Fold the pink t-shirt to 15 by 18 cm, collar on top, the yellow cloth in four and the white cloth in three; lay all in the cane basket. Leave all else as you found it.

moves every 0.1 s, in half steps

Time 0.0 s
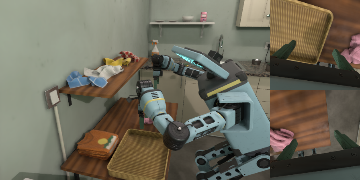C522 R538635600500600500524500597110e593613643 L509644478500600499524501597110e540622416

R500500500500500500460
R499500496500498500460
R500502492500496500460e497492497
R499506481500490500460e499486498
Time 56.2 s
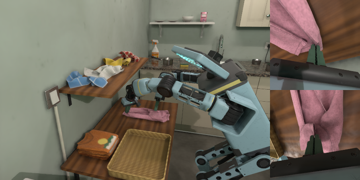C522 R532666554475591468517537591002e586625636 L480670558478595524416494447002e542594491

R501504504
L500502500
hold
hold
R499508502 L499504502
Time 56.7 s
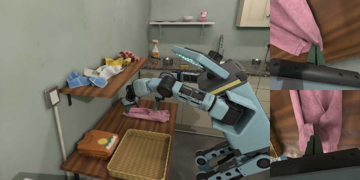C522 R532667554475591468517537591002e586625637 L480671558478595524416494447002e542594492

R501514504 L501510504
R500516506 L501512504
R500514506 L501512504
hold
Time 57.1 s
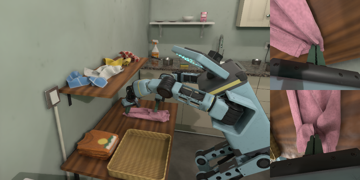C522 R532670555475591468517537591002e587627637 L480673559478595524416494447002e542596492

hold
R500500500
hold
R500502500500500500514 L500502500498500499514
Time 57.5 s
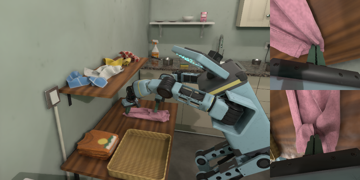C522 R532670555475591468517537591002e588627637 L480673559478595523416494447003e542596493

R501500502500500500510 L500502500498500499510
L499500502500500500500
R501500502
R501500502 L499500502
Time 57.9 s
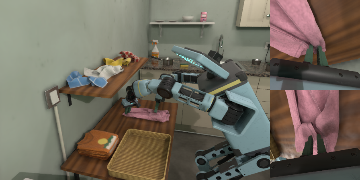C522 R532670556475591468517537591012e588627638 L480673559478595523416494447012e542597493

hold
R499500502 L501500502
hold
hold
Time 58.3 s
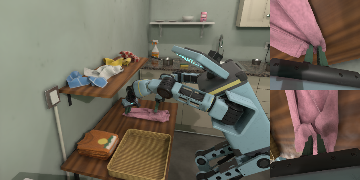C522 R532670556475591468517537591012e588627638 L480673559478595523416494447012e542597493

R501494502 L501494502
R502486507500500500528 L501484504500500500528
R502474513 L503472505
R505468518502496501500 L507464504500502500500
